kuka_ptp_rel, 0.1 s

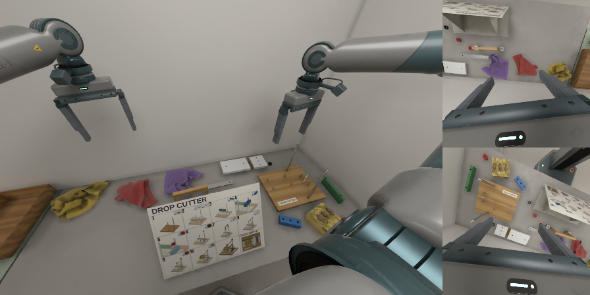R joints -3 114 8 118 114 -83 30, 422 -491 1241, 0 0 -100, 1 100 0, 128. L joints 106 20 -87 74 -77 102 -124, 683 99 1285, 0 0 -100, 0 100 0, 128. Torso joints 836. Base. Camera 131 -41 1571, 68 -35 -64, -46 -89 0

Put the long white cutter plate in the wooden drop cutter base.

R: PTP_REL {A1 1.05, A2 -0.60, A3 -1.30, A4 -0.07, A5 -0.54, A6 -0.19, A7 1.09}
